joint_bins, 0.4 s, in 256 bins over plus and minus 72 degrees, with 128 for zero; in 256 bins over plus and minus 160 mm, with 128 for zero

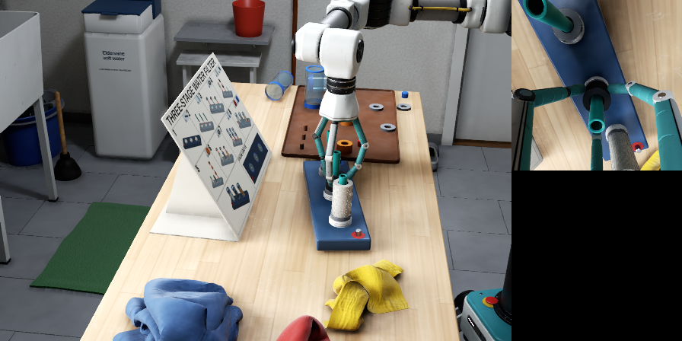R joints 99 12 -93 70 -86 89 120, 596 68 897, 0 0 -100, -47 88 0, 37, tips 0 -25 199, 21 13 200, -22 13 199. Torso joints 281. Base. Camera 1021 1438 1642, -16 -88 -46, -98 18 0

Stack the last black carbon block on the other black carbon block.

132 128 130 127 130 132 128 74 128 121 128 134 132 128 123 131 128 128 128 128 128
